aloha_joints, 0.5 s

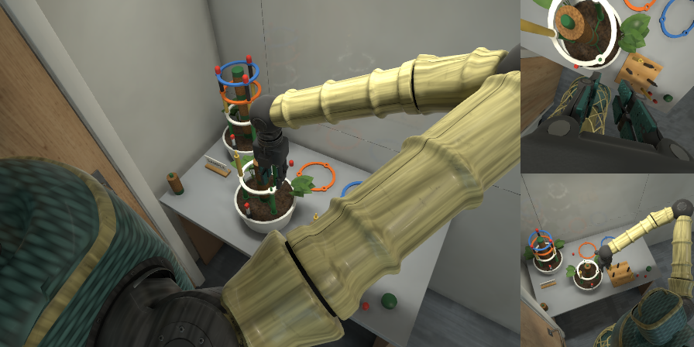R joints 113 39 54 128 -88 -62 86, 554 -108 346, 0 1 -100, -5 -100 -1, 32. Torso joints 803. Base. Camera 37 -346 1051, 56 30 -77, 37 -93 -10
[1.976, 0.688, 0.937, 2.242, -1.542, -1.087, 1.494, 0.28, 0.803, 0.000, 0.000, 0.000]

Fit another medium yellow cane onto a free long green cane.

[1.965, 0.901, 0.789, 2.337, -1.719, -1.066, 1.425, 0.28, 0.802, 0.000, 0.000, 0.000]
